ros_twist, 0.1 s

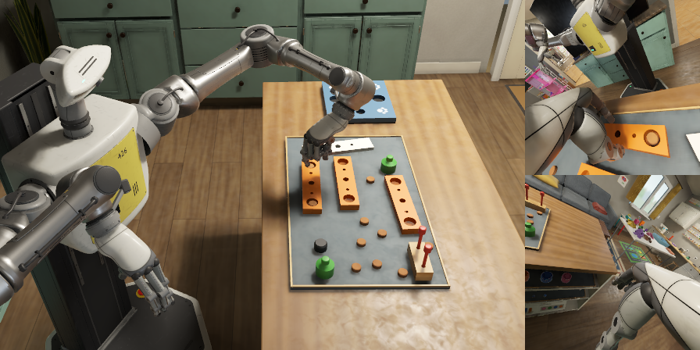R 378 -218 196, 0 0 -100, 98 -21 0, 104, tips 9 -10 133, 25 112 135, 7 113 135, -11 113 131. L 475 436 92, -2 -2 -100, 51 86 -3, 27, tips 14 -21 135, 16 -81 136, 6 -47 79, -11 -44 71. Base. Camera 920 -731 1052, -36 68 -63, 89 45 -2

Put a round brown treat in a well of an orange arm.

right_twist: {linear: {x: 0.000, y: 0.000, z: 0.000}, angular: {x: 0.00, y: 0.00, z: 0.00}}
right_gripper: {position: 0.104}
right_thumb: {thumb_x: 0.000, thumb_y: 0.000, thumb_z: 0.000}
right_index: {index_x: 0.000, index_y: 0.000, index_z: 0.000}
right_middle: {middle_x: 0.000, middle_y: 0.000, middle_z: 0.000}
right_ring: {ring_x: 0.000, ring_y: 0.000, ring_z: 0.000}
left_twist: {linear: {x: 0.150, y: -0.183, z: -0.009}, angular: {x: -0.04, y: -0.02, z: 0.28}}
left_gripper: {position: 0.027}
left_thumb: {thumb_x: 0.000, thumb_y: 0.000, thumb_z: 0.000}
left_index: {index_x: 0.000, index_y: 0.000, index_z: 0.000}
left_middle: {middle_x: 0.003, middle_y: 0.001, middle_z: 0.011}
left_ring: {ring_x: 0.000, ring_y: 0.000, ring_z: 0.000}
cmd_vel: {linear: {x: 0.000, y: 0.000}, angular: {z: 0.00}}
